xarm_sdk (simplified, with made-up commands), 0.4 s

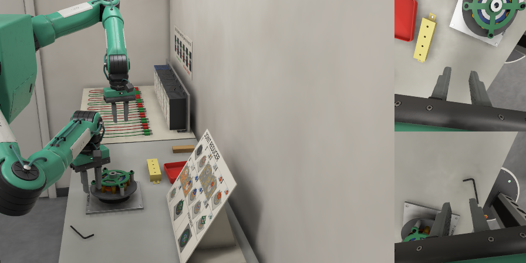R 370 -182 178, 0 1 -100, -82 -57 -1, 30. L 424 200 261, 0 0 -100, -94 -34 1, 31. Base. Camera 610 -1414 843, 6 93 -37, 100 -6 1
right.set_servo_cartesian([370.4, -181.8, 178.4, -179.5, 0.4, -55.4])
right.set_gripper_position(236)
left.set_servo_cartesian([423.8, 199.6, 261.0, 179.7, -0.1, -70.2])
left.set_gripper_position(236)
base.move(0.0, 0.0, 0.0)

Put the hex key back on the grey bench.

right.set_servo_cartesian([378.3, -210.4, 180.9, -180.3, 0.2, -55.8])
left.set_servo_cartesian([422.9, 198.4, 261.8, 179.7, -0.2, -70.2])
